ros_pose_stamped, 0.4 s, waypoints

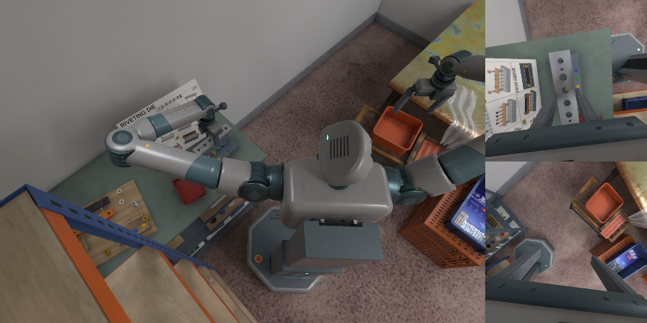R 452 -414 314, 0 0 -100, 0 -100 0, 128. L 389 442 152, 1 0 -100, -70 -71 -1, 46. Base. Camera -231 247 1253, 42 4 -91, 4 -100 -3
right_pose: {position: {x: 0.4517, y: -0.4138, z: 0.3138}, orientation: {x: -1.000, y: 0.000, z: 0.001, w: 0.000}}
right_gripper: {position: 0.1280}
left_pose: {position: {x: 0.3887, y: 0.4420, z: 0.1515}, orientation: {x: -0.925, y: 0.379, z: -0.006, w: 0.000}}
left_gripper: {position: 0.0459}
base: {forward: 0.0000, left: 0.0000, turn_left: 0.000}

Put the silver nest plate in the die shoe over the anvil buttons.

right_pose: {position: {x: 0.4516, y: -0.4142, z: 0.3137}, orientation: {x: -1.000, y: 0.000, z: 0.001, w: 0.001}}
left_pose: {position: {x: 0.3862, y: 0.4401, z: 0.0947}, orientation: {x: -0.924, y: 0.383, z: -0.002, w: -0.001}}
left_gripper: {position: 0.0357}
